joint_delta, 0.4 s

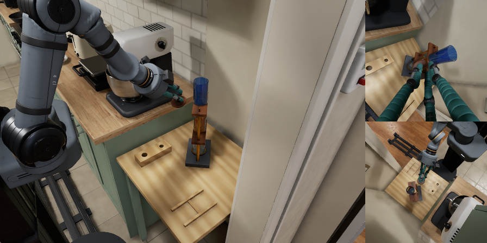R joints 83 -106 19 132 6 -20 90, 530 30 373, 68 28 -68, 60 33 73, 21. Torso joints 881. Base. Camera 184 -699 890, 35 70 -62, 89 -46 -1

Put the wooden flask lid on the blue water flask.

R644384529264514772354492 B500500500
